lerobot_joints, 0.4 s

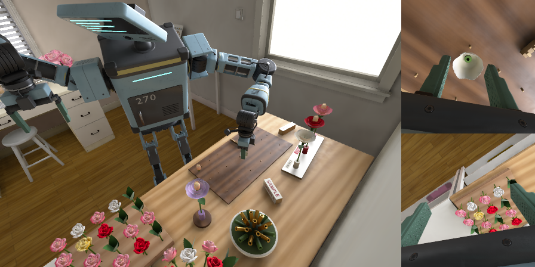R joints 26 122 17 119 129 -93 33, 320 -383 432, 0 0 -100, 0 100 0, 110. L joints 81 65 -88 115 69 -74 100, 392 325 43, 0 0 -100, -73 68 0, 48. Torso joints 464. Base. Camera 1011 -84 780, -74 23 -63, 37 93 -9
{"right_j1.pos": 25.6, "right_j2.pos": 121.7, "right_j3.pos": 16.6, "right_j4.pos": 119.3, "right_j5.pos": 128.8, "right_j6.pos": -92.7, "right_j7.pos": 33.2, "right_grip.pos": 100, "left_j1.pos": 81.3, "left_j2.pos": 65.0, "left_j3.pos": -87.8, "left_j4.pos": 115.0, "left_j5.pos": 68.7, "left_j6.pos": -74.4, "left_j7.pos": 100.1, "left_grip.pos": 44, "t1.pos": 463.5, "forward.pos": 0.0, "left.pos": 0.0, "turn_left.pos": 0.0}

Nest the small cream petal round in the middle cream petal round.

{"right_j1.pos": 25.6, "right_j2.pos": 121.7, "right_j3.pos": 16.6, "right_j4.pos": 119.3, "right_j5.pos": 128.8, "right_j6.pos": -92.7, "right_j7.pos": 33.2, "right_grip.pos": 100, "left_j1.pos": 81.3, "left_j2.pos": 65.0, "left_j3.pos": -87.8, "left_j4.pos": 115.0, "left_j5.pos": 68.8, "left_j6.pos": -74.4, "left_j7.pos": 100.1, "left_grip.pos": 39, "t1.pos": 463.5, "forward.pos": -0.1, "left.pos": -0.1, "turn_left.pos": 0.0}
